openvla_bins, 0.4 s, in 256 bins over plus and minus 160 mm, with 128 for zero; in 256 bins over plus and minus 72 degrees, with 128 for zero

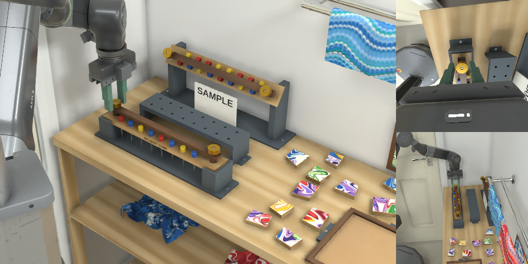R -198 -72 1579, -1 82 57, 62 -44 65, 34. Camera 944, 1 -82 -57

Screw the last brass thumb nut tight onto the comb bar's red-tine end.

128 128 128 128 131 130 0
